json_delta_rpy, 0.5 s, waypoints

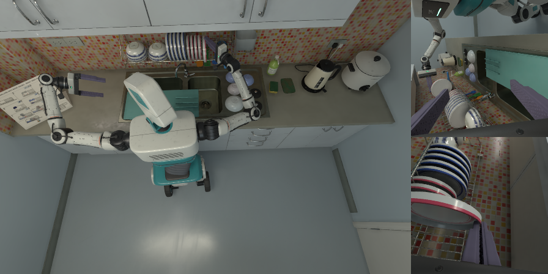R 619 -289 475, 87 50 3, -4 1 100, 3. L 402 362 398, 8 -86 -51, -5 50 -86, 128. Base. Camera -391 -174 1350, 39 -3 -92, -12 -99 -2

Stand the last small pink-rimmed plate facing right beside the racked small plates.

{"right": {"position": {"x": 90.9, "y": -4.8, "z": -17.4}, "rotation": {"roll": 1.5, "pitch": 9.2, "yaw": -0.5}, "grip": 0.00}, "left": {"position": {"x": -0.1, "y": 0.4, "z": 0.0}, "rotation": {"roll": -0.1, "pitch": 0.0, "yaw": 0.0}}, "base": {"forward": -0.1, "left": 0.0, "turn_left": 0.0}}
